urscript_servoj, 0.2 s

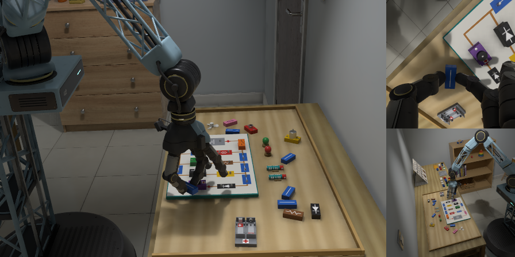R joints 60 42 26 108 -30 36 -58, 551 -407 87, 0 -1 -100, 73 68 0, 16, tips 0 -21 175, 30 102 174, 0 18 177, -30 100 174. Torso joints 488. Base. Camera 578 -1379 708, -1 90 -43, 100 -2 -6
servoj([1.0393, 0.7367, 0.4548, 1.8833, -0.5261, 0.6363, -1.0065])
rq_move(229)
set_thumb([0.000, -0.021, 0.175])
set_index([0.030, 0.102, 0.174])
set_middle([0.000, 0.018, 0.177])
set_ring([-0.030, 0.100, 0.174])
set_torso([0.488])
set_base([0.000, 0.000, 0.0000])

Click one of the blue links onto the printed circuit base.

servoj([0.9388, 0.6708, 0.3880, 1.9979, -0.4559, 0.5551, -0.6879])
rq_move(254)
set_thumb([0.000, -0.010, 0.171])
set_index([0.030, 0.108, 0.170])
set_middle([0.000, 0.002, 0.171])
set_ring([-0.030, 0.099, 0.175])
set_torso([0.489])
set_base([0.000, 0.000, 0.0004])
